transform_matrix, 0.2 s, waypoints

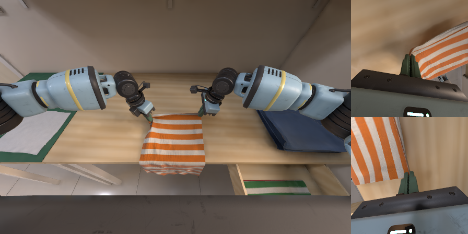R 558 -122 867, 14 22 -97, 99 1 14, 2. L 535 125 858, 5 -21 -98, -58 -81 14, 3. Base. Head 0 52. Camera 190 0 1303, 62 0 -78, 0 -100 0
right matrix: -0.037 0.990 0.136 0.558 0.976 0.007 0.217 -0.122 0.214 0.141 -0.967 0.867; gripper: 0.002
left matrix: 0.816 -0.575 0.052 0.535 -0.555 -0.806 -0.206 0.125 0.161 0.140 -0.977 0.858; gripper: 0.003
base: 0.000 0.000 0.000
head: -0.001 0.899

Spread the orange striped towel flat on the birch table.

right matrix: -0.037 0.990 0.135 0.559 0.976 0.007 0.216 -0.123 0.213 0.140 -0.967 0.867
left matrix: 0.817 -0.574 0.051 0.534 -0.554 -0.806 -0.207 0.125 0.160 0.141 -0.977 0.858; gripper: 0.002
base: 0.099 0.006 0.000
